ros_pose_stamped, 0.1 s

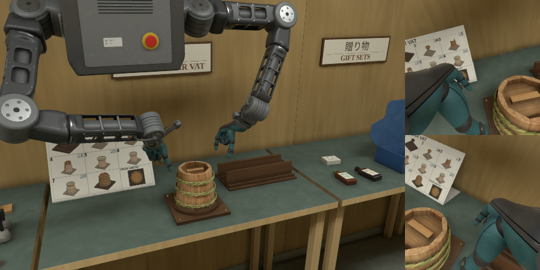R 29 -341 211, -4 28 -96, 98 18 1, 51, tips 15 2 125, 15 91 126, 7 44 74, -10 40 66. L -11 -101 211, 6 -34 -94, -98 -18 0, 51, tips 15 -2 124, 15 -92 126, 6 -44 74, -10 -40 66. Base. Camera -1056 124 692, 89 -31 -33, -34 -94 -1
right_pose: {position: {x: 0.0286, y: -0.3414, z: 0.2113}, orientation: {x: -0.631, y: -0.762, z: -0.096, w: 0.109}}
right_gripper: {position: 0.0511}
right_thumb: {thumb_x: 0.0149, thumb_y: 0.0015, thumb_z: 0.1245}
right_index: {index_x: 0.0148, index_y: 0.0914, index_z: 0.1256}
right_middle: {middle_x: 0.0065, middle_y: 0.0438, middle_z: 0.0743}
right_ring: {ring_x: -0.0099, ring_y: 0.0402, ring_z: 0.0663}
left_pose: {position: {x: -0.0111, y: -0.1012, z: 0.2110}, orientation: {x: 0.758, y: -0.629, z: 0.133, w: 0.112}}
left_gripper: {position: 0.0510}
left_thumb: {thumb_x: 0.0150, thumb_y: -0.0017, thumb_z: 0.1243}
left_index: {index_x: 0.0149, index_y: -0.0919, index_z: 0.1257}
left_middle: {middle_x: 0.0061, middle_y: -0.0435, middle_z: 0.0741}
left_ring: {ring_x: -0.0100, ring_y: -0.0400, ring_z: 0.0657}
base: {forward: 0.0000, left: 0.0000, turn_left: 0.000}

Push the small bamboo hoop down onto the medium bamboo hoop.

right_pose: {position: {x: 0.0282, y: -0.3430, z: 0.2194}, orientation: {x: -0.631, y: -0.761, z: -0.098, w: 0.109}}
right_gripper: {position: 0.0509}
right_thumb: {thumb_x: 0.0150, thumb_y: 0.0016, thumb_z: 0.1246}
right_index: {index_x: 0.0150, index_y: 0.0918, index_z: 0.1258}
right_middle: {middle_x: 0.0067, middle_y: 0.0438, middle_z: 0.0744}
right_ring: {ring_x: -0.0099, ring_y: 0.0399, ring_z: 0.0664}
left_pose: {position: {x: -0.0124, y: -0.0985, z: 0.2179}, orientation: {x: 0.757, y: -0.629, z: 0.133, w: 0.111}}
left_gripper: {position: 0.0505}
left_thumb: {thumb_x: 0.0149, thumb_y: -0.0018, thumb_z: 0.1244}
left_index: {index_x: 0.0147, index_y: -0.0919, index_z: 0.1256}
left_middle: {middle_x: 0.0061, middle_y: -0.0437, middle_z: 0.0739}
base: {forward: 0.0000, left: 0.0001, turn_left: 0.000}
